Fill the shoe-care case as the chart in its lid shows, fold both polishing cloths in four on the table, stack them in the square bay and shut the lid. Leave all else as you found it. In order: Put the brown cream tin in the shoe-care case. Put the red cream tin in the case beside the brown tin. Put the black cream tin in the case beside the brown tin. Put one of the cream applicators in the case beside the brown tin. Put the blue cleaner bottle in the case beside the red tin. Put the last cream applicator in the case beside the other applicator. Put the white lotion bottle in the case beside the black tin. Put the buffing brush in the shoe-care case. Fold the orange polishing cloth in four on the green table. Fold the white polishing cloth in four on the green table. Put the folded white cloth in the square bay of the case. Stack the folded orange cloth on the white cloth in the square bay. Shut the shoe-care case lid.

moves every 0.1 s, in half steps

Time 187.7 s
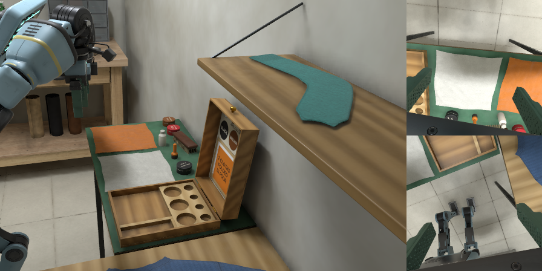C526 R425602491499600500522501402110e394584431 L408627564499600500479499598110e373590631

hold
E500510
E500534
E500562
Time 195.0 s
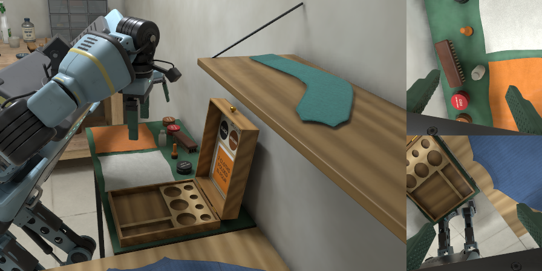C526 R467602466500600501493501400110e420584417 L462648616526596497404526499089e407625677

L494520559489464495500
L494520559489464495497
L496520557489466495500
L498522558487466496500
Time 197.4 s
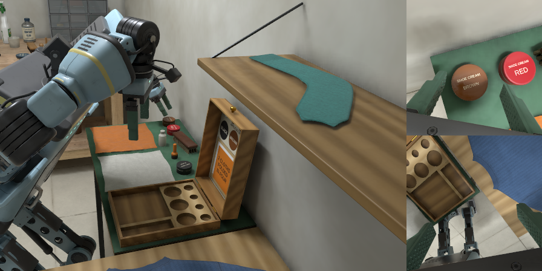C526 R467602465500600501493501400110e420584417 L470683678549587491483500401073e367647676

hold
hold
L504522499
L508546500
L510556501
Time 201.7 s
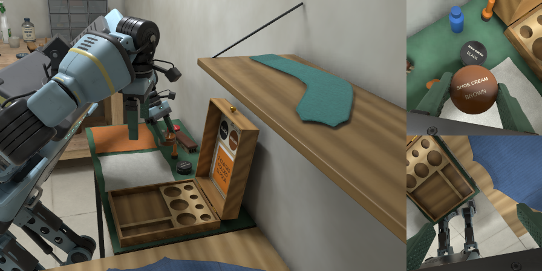C526 R467602465500600501493501400110e420584417 L477669581543587476451500413058e427621670

L518500393498512499500
L518500393498512499500e594470417
L517500395501512498500e585472414
L517502395501512498500e576478409
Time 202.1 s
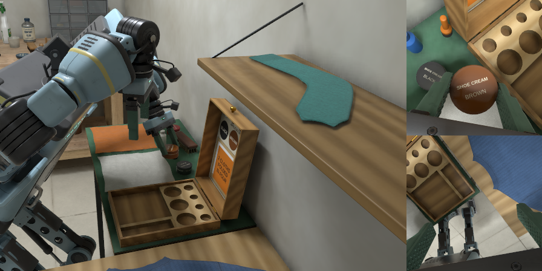C526 R467602465500600501493501400110e420584417 L481670557542587472443500417058e448615652

L518504393500510500500e569484403
L522506394498508499500e560494405
L524512399498508499500e551504408
L530520402500506500500e545508409
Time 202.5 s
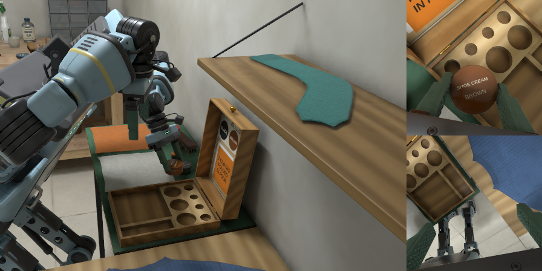C526 R467602465500600501493501400110e420584417 L485672536540587469439500421058e462613630

L532526407500506500500e536512408
L531534413
L525544434499502498500
L516552457499502498500
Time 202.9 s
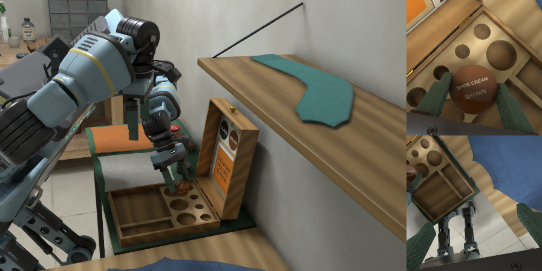C526 R467602465500600501493501400110e420584417 L491681517539586468436500423058e469618612

L510546480
L506534493
L502518499
hold
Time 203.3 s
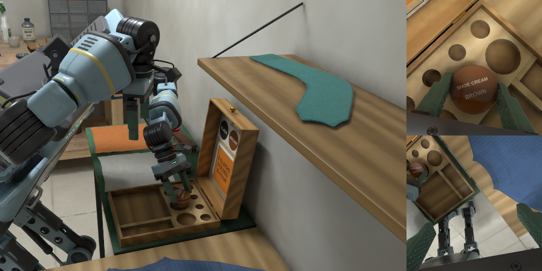C526 R467602465500600501493501400110e420584417 L492687515539586467436500423058e470623608

hold
L498504501
L496508501502500501500
L494508500
L494506500
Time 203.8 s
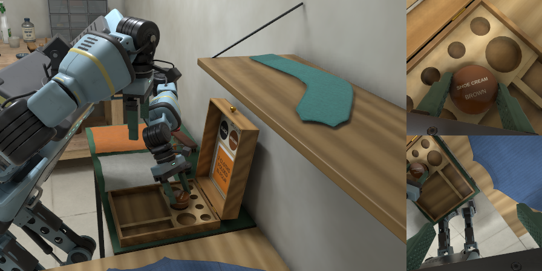C526 R467602465500600501493501400110e420584417 L492688515539587468436500423058e470623608

L496504501
hold
hold
L502500499
hold
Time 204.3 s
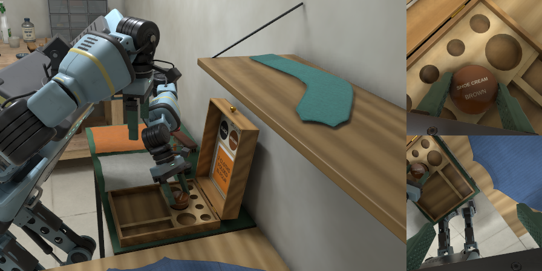C526 R467602465500600501493501400110e420584417 L491689515539587468436500423058e470624608

L501502498
L500504500
L500506500
L500506500e500498500
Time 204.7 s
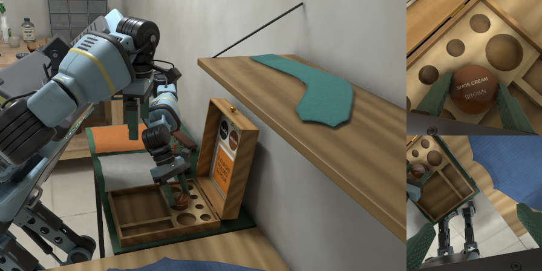C526 R467602465500600501493501400110e420584417 L491690515539587468436500423058e470624608

L500506500e500498500
L500508500e501500498
L498510499
L500508500
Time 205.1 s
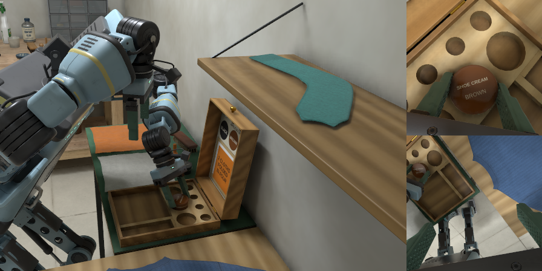C526 R467602465500600501493501400110e420584417 L491692515539587468436500423058e470625607

L500506500
hold
hold
hold
L500500500499500502515
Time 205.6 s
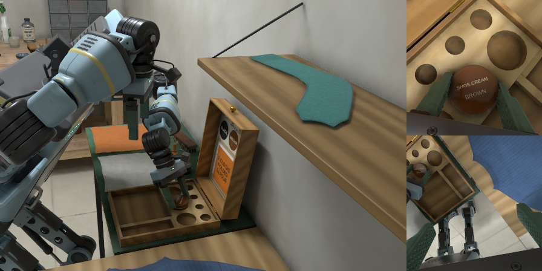C526 R467602465500600501493501400110e420584417 L491693515539587468436500423058e470625607

hold
hold
hold
hold
hold
